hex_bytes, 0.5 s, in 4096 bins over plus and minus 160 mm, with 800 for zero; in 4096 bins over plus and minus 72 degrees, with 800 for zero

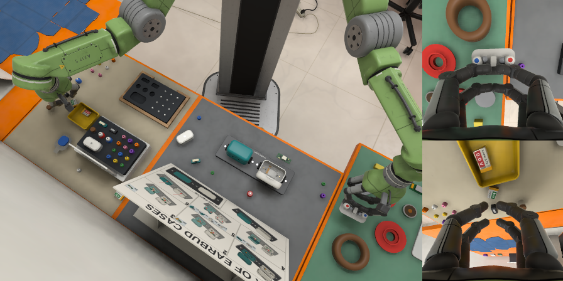R -480 793 461, -22 92 32, -75 4 -65, 13, tips 18 -15 147, 18 14 147, -18 14 147, -18 -14 147. L 411 789 108, -16 95 -26, -85 0 53, 4, tips 19 11 131, 18 -9 131, -18 -6 130, -18 6 130. Base. Camera 853, 0 94 35, 100 0 0

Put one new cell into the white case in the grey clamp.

8147EB83F8387AC92EE55800800800800800800800800800800800800800800800800800800FFB800800800800800800800800800800800800800800800
